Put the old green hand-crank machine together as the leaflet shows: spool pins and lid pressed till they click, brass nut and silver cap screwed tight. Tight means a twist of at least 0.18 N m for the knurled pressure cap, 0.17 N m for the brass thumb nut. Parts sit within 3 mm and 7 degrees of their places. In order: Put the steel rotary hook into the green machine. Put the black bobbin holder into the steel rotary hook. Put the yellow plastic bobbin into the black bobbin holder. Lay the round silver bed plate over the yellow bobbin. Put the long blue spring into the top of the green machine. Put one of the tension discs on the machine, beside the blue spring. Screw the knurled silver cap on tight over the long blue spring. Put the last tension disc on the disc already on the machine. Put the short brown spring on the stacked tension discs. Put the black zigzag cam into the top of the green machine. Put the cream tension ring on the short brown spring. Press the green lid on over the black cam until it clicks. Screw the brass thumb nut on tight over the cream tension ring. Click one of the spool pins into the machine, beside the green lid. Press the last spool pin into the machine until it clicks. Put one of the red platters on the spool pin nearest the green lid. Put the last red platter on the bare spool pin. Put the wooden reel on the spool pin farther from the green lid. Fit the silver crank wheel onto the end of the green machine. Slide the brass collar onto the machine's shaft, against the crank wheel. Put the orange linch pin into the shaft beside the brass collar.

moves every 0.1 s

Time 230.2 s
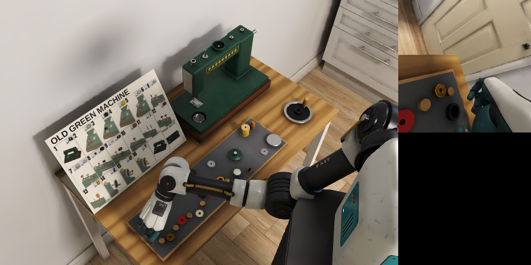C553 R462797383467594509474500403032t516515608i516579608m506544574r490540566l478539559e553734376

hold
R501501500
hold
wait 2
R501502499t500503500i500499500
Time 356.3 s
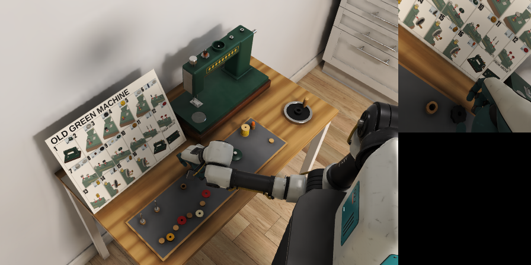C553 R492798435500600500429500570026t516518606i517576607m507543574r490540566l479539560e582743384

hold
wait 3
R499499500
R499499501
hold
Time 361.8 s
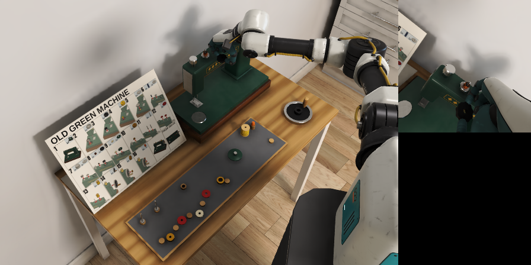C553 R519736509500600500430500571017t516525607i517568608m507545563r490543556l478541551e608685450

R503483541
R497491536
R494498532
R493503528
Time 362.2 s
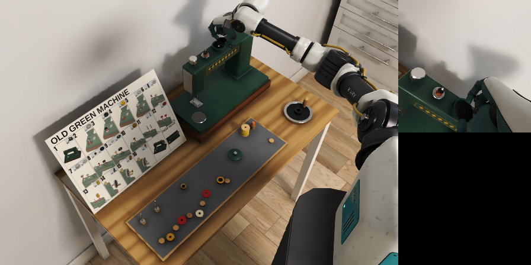C553 R519733525499600499430500571017t516525607i517568608m507545563r490543556l478541551e592695448

R493508522
R496510511
R499508503
R501504499
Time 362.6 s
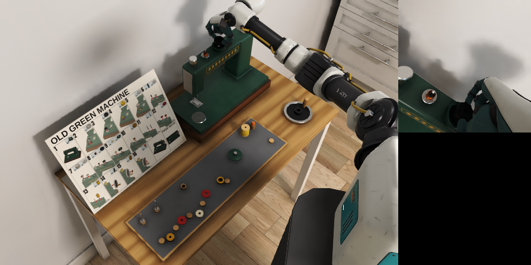C553 R517737530500600500429500571017t516525607i517568608m507545563r490543556l478541551e579696446

Rt501503498
hold
hold
hold
hold
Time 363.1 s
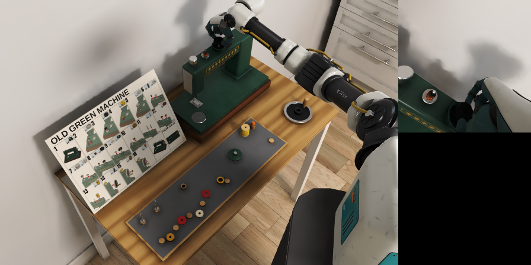C553 R517737530500600500430500571017t517525607i517568608m507545563r490543556l478541551e579696446

R502497497
R502497496
hold
hold
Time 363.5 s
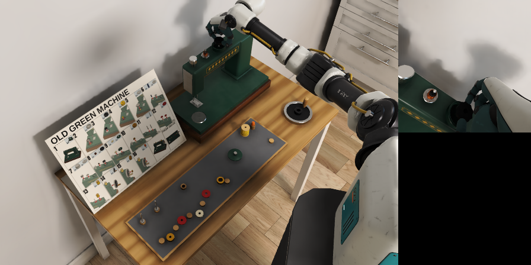C553 R517737529500600500430500571017t517525607i517568608m507545563r490543556l478541551e580697446

hold
R501500498499500500500
R501503498498500500500
R500506498498500500500
R500507499498500500500
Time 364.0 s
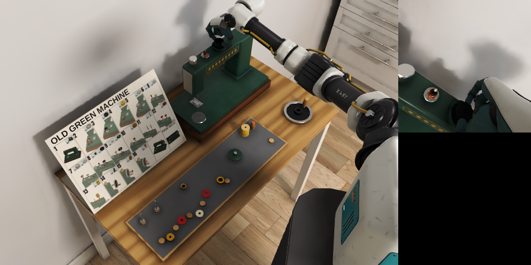C553 R517738529500600498430501571017t517525607i517568608m507545563r490543556l478541551e578696446

R501505499
R501502498
R501500497
hold
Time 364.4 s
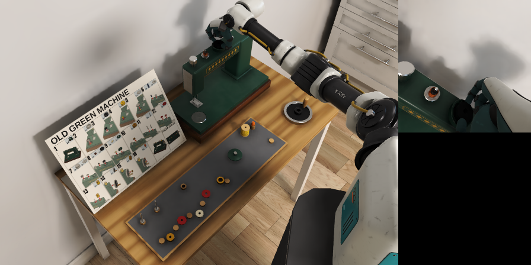C553 R517741530500600497430502571017t517525607i517568608m507545563r490543556l478541551e576696446

hold
Rt500502499i500498499
R501498498t500500501i500499500
Rt500498500i500502500
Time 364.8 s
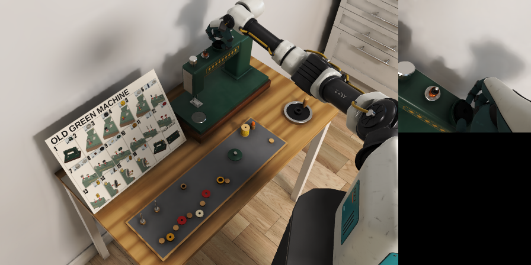C553 R517741530500600497430502571018t517524607i517568607m507545563r490543556l478541551e576696446

R501497498t500495500i500504500
R501494498t499494500i499507500m500499503r500499502l500499502
R501489497500499500500t499496499i499506500m500499506r500499504l501497503
R502482494i499503500m500498507r500499503l500499505
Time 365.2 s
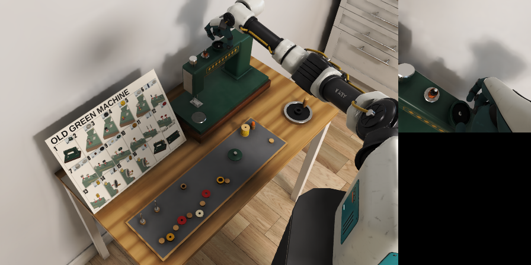C553 R517739529500600497429502570026t517518606i516575607m507544568r490542559l479539554e577696446

R504479489500497500500m500500506r500499506l500499503
R508482480500494500500m500500505l500500502
R510488470500491501500r500499505l501500502
R508496463500489501500r500500502
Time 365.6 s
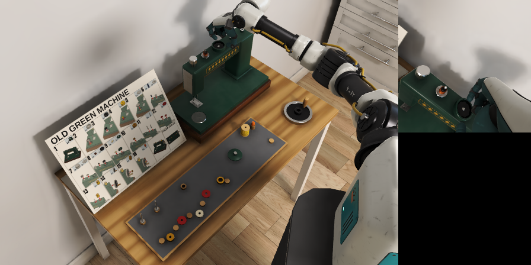C553 R519733521500600497423502564026t517518606i516575607m507544574r490540565l479539557e591694448

R505503461500488500500r500500502l500500502
R502509460499488500500l500500502
R496518458499486500500
R490528455499484501500
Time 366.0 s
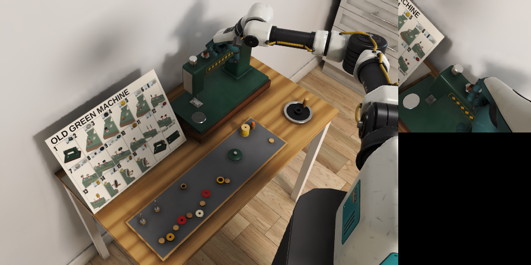C553 R519737507501600497414502551026t517518606i516575607m507544574r490540566l478539559e607682451

R487535455500483501500
R486536456500482501500
R485536456500482500500
R485536456500483500500
